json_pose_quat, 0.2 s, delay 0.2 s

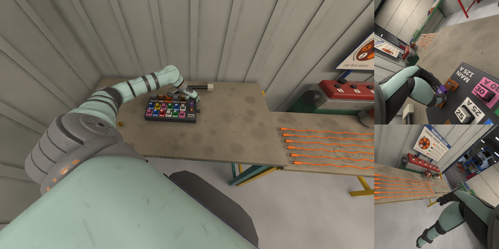R 356 -472 398, 0 0 -100, 91 -42 0, 81, tips 13 -10 103, 18 89 104, 3 90 105. L 487 313 73, 7 2 -100, -43 90 -1, 14, tips 13 -24 104, 17 -51 105, 3 -50 105. Base. Camera 66 41 599, 45 33 -83, 57 -82 -2
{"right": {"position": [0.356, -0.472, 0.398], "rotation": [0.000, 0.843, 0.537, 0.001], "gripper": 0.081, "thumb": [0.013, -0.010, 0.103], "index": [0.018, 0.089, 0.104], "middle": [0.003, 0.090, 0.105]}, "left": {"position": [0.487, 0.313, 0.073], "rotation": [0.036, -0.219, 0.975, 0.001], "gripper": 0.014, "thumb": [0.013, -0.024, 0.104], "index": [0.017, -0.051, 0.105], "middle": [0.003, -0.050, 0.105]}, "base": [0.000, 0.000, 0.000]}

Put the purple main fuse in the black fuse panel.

{"left": {"position": [0.486, 0.313, 0.063], "gripper": 0.000, "thumb": [0.014, -0.038, 0.101], "index": [0.017, -0.045, 0.103], "middle": [0.004, -0.042, 0.102]}}
